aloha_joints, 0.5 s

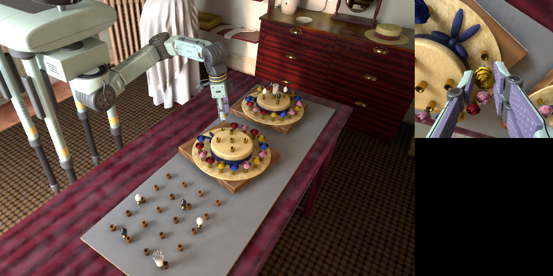R joints -89 102 72 108 -100 -96 -49, 638 263 951, 15 7 -99, -46 89 0, 25. Torso joints 601. Base. Camera 1152 -604 1639, -44 64 -63, 82 57 1
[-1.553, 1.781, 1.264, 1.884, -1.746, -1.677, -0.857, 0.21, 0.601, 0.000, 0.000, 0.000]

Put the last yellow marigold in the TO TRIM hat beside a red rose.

[-1.559, 1.769, 1.281, 1.895, -1.731, -1.664, -0.860, 0.17, 0.602, 0.000, 0.000, 0.000]
